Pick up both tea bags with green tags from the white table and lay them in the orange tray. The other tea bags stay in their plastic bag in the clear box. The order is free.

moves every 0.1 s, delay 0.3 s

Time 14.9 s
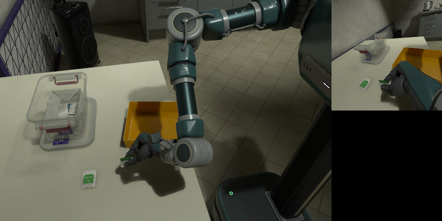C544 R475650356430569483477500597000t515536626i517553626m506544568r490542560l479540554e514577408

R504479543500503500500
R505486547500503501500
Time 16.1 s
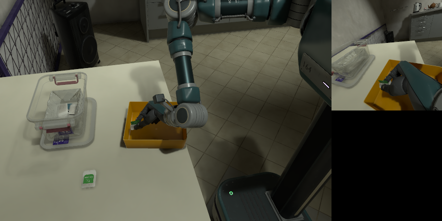C544 R478657396428568491488501599000t515536626i517553626m506544568r490542560l479540554e514578438

hold
hold
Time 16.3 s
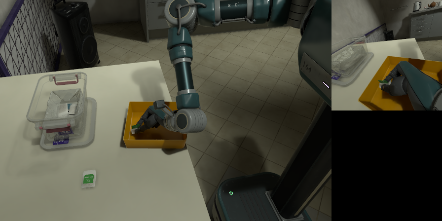C544 R479660396428568491488501599000t515536626i517553626m506544568r490542560l479540554e514580437

hold
hold
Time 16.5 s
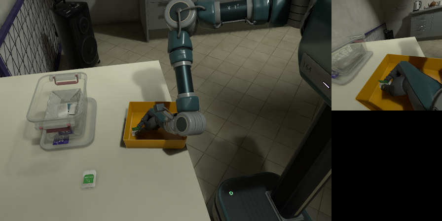C544 R478663396428568491488501599000t515536626i517553626m506544568r490542560l479540554e515581437

Rt501511497r499499500
R501498499t500503498i500501500m500500502r500499502l500500501
R501497499t500488499i499518501m500500505r500500502l501498503
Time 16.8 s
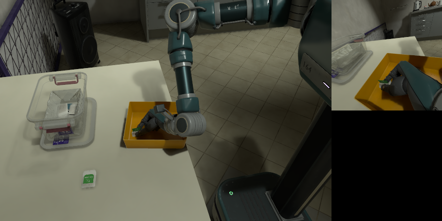C544 R479663396428569491488501599000t515536626i517553626m506544568r490542560l479540554e515582437

R501496500t500478499i498527501m500500506r500500504
R501491500t500478499i499526498l500499503
R501485499i499514498l500500502
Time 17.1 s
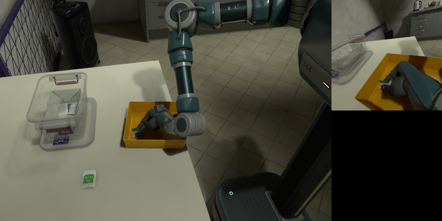C544 R479663396428569491488501599000t515535626i517553626m506544569r490541561l478540555e515582437

R500475496r500500502
R498468492i500501500l500500501
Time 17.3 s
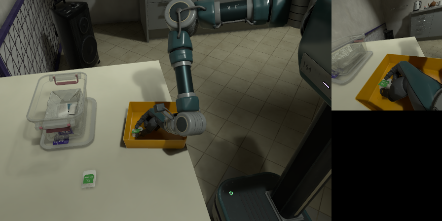C544 R479662396428569491488501599022t515521625i515573627m506544573r490541563l479539557e515581437

R494462482r500499501
R490463471500499500500
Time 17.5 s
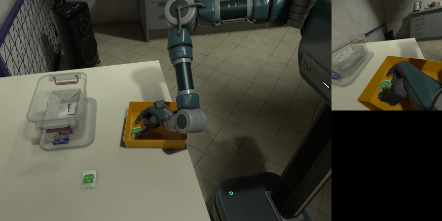C544 R479659396428569491488501599035t515513624i515581625m506544574r490541565l479539559e514579438

R485472459501498501500
R482485453
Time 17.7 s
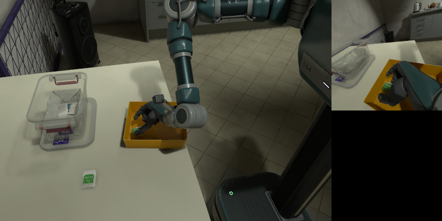C544 R478652394428569491488501599036t515512624i515581625m506544574r490541566l479539559e514576438

R480499450500498500500
R479508451
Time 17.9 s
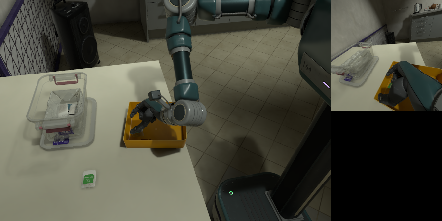C544 R474643386428568490487500599036t515512624i515581626m506544574r490540566l478539559e513571433

R479514455500498500500
R481517459500498501500
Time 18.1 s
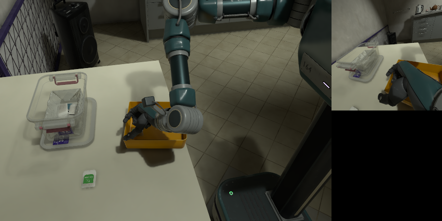C544 R470643375428569490486500599036t515511624i515581626m506544574r490540566l478539559e512572424

R483518466500498501500
R485517473
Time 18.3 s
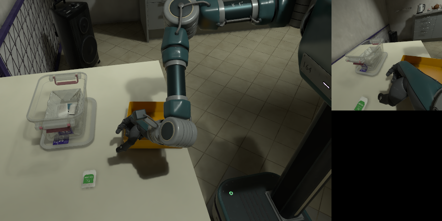C544 R466645368428569489485500599036t515511624i515581626m506544574r490540566l478539559e513573420

R487514483500499500500
R490511489
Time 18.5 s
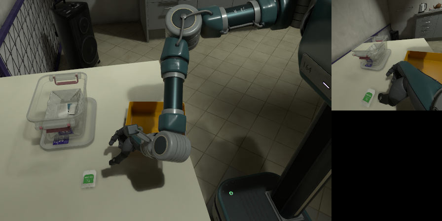C544 R461649359428569488484500599036t515511624i515581626m506544574r490540566l478539559e515578408

R495506495
hold
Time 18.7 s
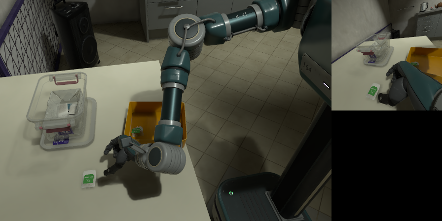C544 R459652355428568488483500599036t515511624i515581626m506544574r490540566l478539559e515580405

hold
R493505499t500503500i500497500e503509499
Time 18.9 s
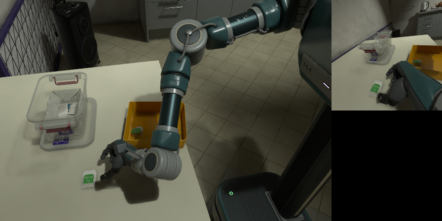C544 R457654353428569488483500599036t515511624i515581626m506544574r490540566l478539559e517582402

R484510497t500505500i500495500e506519494
R478515495t500505500i500495500e511528491
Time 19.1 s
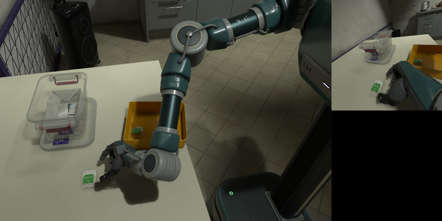C544 R457654353428569488483500599036t515511624i515581626m506544574r490540566l478539559e517583401

R477516494t500504500i500495500e514529485
R481518496t500504500i500495500e516528484
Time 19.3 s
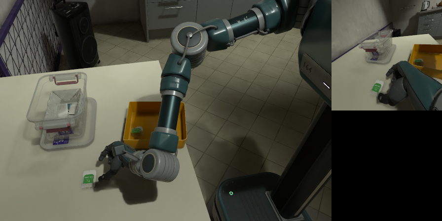C544 R455656353428569487483500599034t515513624i515580626m506544574r490540566l478539559e517584401

R487517497t500504500i500494500e516524485
R493514499t500504500i500494500e512518488
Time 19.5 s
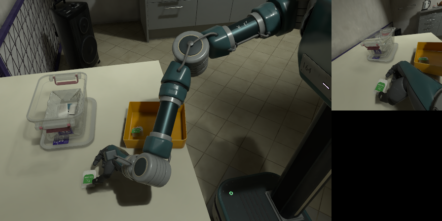C544 R450659352429569487483500599029t515516624i515577626m506544574r490540566l478539559e519589399

R497510500t500504500i500494500e509512491
R500505499t500504500i500494500
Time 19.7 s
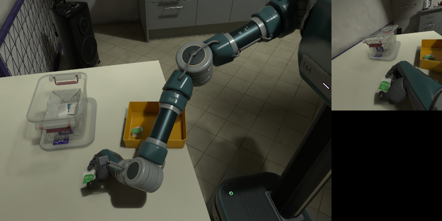C544 R445663351429569487483500599024t515519624i515573626m506544574r490540566l478539559e523597394

Rt499504500i500494500
Rt499505500i500493500
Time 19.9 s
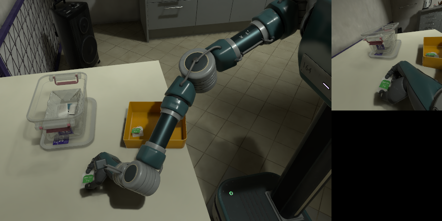C544 R444665351428568488483500599021t516520624i515570626m506544574r490540566l478539559e525598393

R501505499t499505500i500492499
Rt499505500i500491499
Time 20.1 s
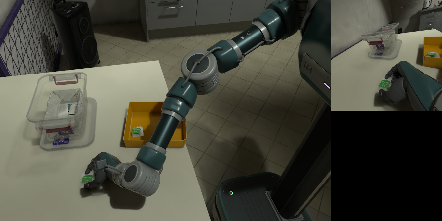C544 R444665351428568488483500599019t516522625i516569626m506544574r490540566l478539559e525599392

Rt498505500i500491499
Rt498506499
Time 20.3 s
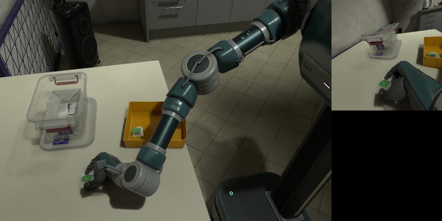C544 R444665351428568488483500599015t517525625i516565626m506544574r490540566l478539559e526599392

Rt498506499i500492499
Rt498505499i500492499
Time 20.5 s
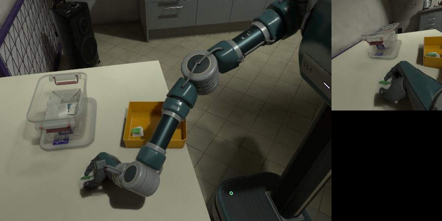C544 R444665351428568488483500599012t517526625i516563626m506544574r490540566l478539559e526599392

R502504499t498504500i500492499
R502502498t498504500i500492499
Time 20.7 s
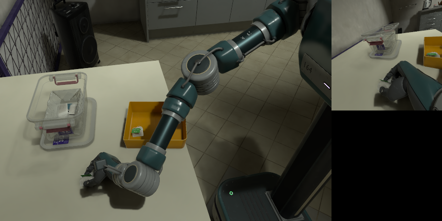C544 R444665351428568488483500599008t517529625i516560626m506544574r490540566l478539559e526599392

R502501498t498505500i500492498
Rt498505500i501492498
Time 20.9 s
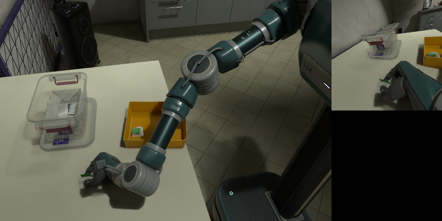C544 R444665351428568488483500599005t517531624i516558627m506544574r490540566l478539559e526599392

Rt498505500i501493498
R502500500t498503499i500496499
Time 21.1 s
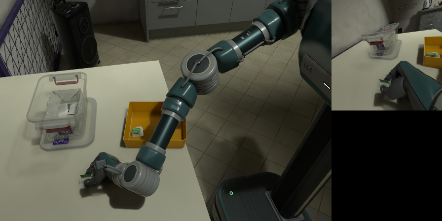C544 R444665351428568488483500599001t517533625i516555626m506544574r490540566l478539559e525599392

Rt499508497i502490497m500500499r500500499l501501499
Rt499514496i502485495m500500497r500500497l501500497
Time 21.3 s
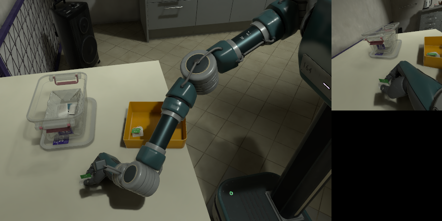C544 R444665351428568487483500599000t517535625i516553626m506544574r490540566l478539559e525599392

Rt500515495i503485494l501500497
R502499500t499514496i502487495m500500497r500500497l501500497
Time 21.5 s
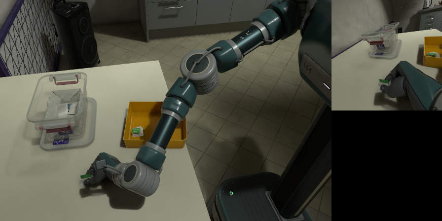C544 R444665351428568487483500599000t517534625i516553626m506544574r490540566l478539559e525599393

R502497500t499512496m500500497r500500497l501501497
R502492501i501488496m500500497r500500497
